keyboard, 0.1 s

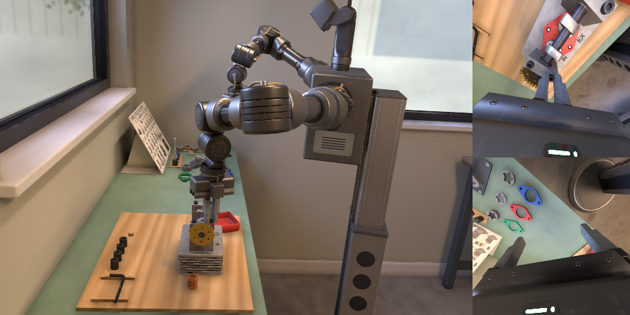R 13 387 1687, 0 100 0, 81 0 -59, 110. L -40 500 1020, 0 100 0, 91 0 42, 12. Base. Camera 1533, 2 30 95, 100 -6 0

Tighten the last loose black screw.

L> e13 x12
